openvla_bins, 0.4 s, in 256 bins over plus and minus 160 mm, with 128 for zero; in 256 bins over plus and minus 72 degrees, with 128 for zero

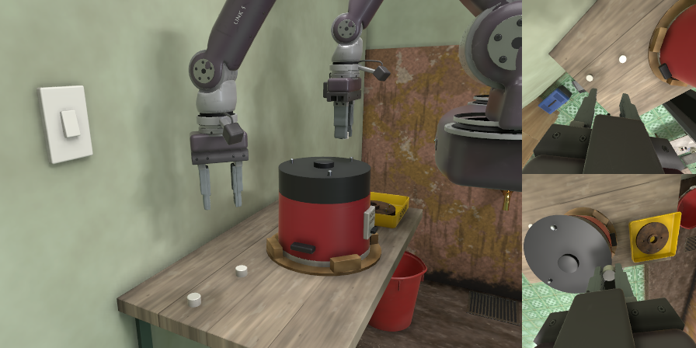R 191 -97 927, 2 97 26, 51 -24 83, 23. L -69 46 713, 4 97 26, 98 -9 18, 44. Base. Camera 402, -3 -97 -25

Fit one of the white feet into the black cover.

135 134 107 129 128 127 3 95 204 118 129 142 132 118 128 128 128
